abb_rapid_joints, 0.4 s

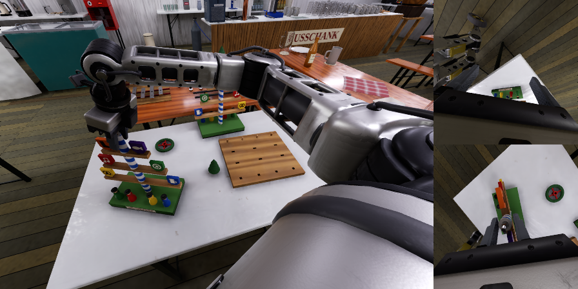R joints 85 26 -79 92 -102 81 23, 510 -34 293, 24 22 -94, 68 -73 0, 32. L joints 123 102 -122 126 -83 84 -49, 301 356 254, 7 -25 -97, 97 26 0, 110. Torso joints 454. Base. Head -38 45. Camera 104 -50 589, 56 -43 -71, -61 -79 0
T_ROB_R: MoveAbsJ [85.1,25.5,-79.1,92.3,-101.7,81.2,22.9], vmax, fine, tool0;
T_ROB_R: g_MoveTo 31.6;
T_ROB_L: MoveAbsJ [123.4,101.5,-122.1,126.2,-83.5,84.2,-48.7], vmax, fine, tool0;
T_ROB_L: g_MoveTo 110.0;
Set_torso [453.6];
Set_base [0.0,0.0,0.0];
Set_head [-37.7,45.1];

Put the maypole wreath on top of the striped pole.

T_ROB_R: MoveAbsJ [87.3,27.1,-77.4,94.3,-99.3,83.8,23.2], vmax, fine, tool0;
